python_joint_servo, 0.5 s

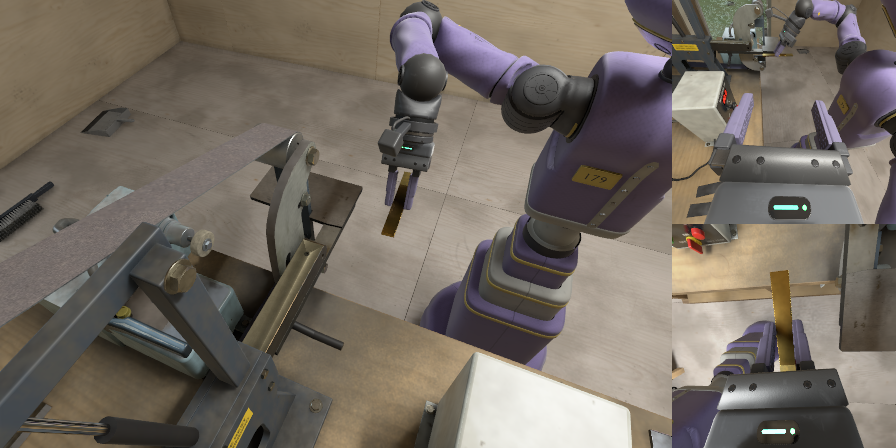R joints 61 114 -39 128 -77 64 20, 302 -319 211, 52 7 -85, 6 -100 -4, 19. L joints 77 44 -21 86 -41 90 -41, 348 121 369, -16 -98 -15, -99 16 -4, 68. Torso joints 310. Camera 705 -243 649, -57 -26 -78, -39 92 -3
right.servo_j([1.070, 1.991, -0.688, 2.242, -1.338, 1.121, 0.354])
right.gripper.move(0.019)
left.servo_j([1.340, 0.772, -0.368, 1.499, -0.721, 1.578, -0.710])
left.gripper.move(0.068)
torso.move(0.310)

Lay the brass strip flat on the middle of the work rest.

right.servo_j([1.071, 2.117, -0.650, 2.296, -1.418, 1.192, 0.716])
right.gripper.move(0.000)
left.servo_j([1.339, 0.772, -0.368, 1.499, -0.722, 1.578, -0.711])
